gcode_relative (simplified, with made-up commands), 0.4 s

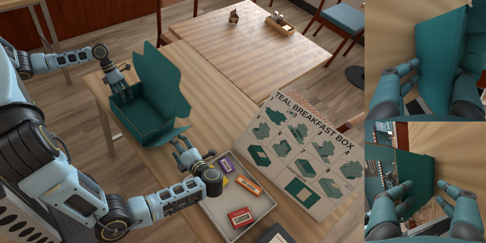R 477 -249 97, 14 90 -42, 2 -42 -91, 45, tips 19 -31 131, 19 31 131, -19 30 131, -19 -30 131. L 461 112 30, 11 -61 -79, 2 -79 61, 26, tips 19 24 130, 19 -18 131, -19 -19 131, -19 26 130. Base. Camera 122 -582 899, 44 41 -80, 78 -61 11

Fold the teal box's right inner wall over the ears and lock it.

T1 G91 G1 X-2.2 Y59.2 Z2.3 A-2.9 B1.3 C3.1 S45.8
T2 G91 G1 X0.0 Y0.0 Z0.0 A0.0 B0.0 C0.0 S24.9
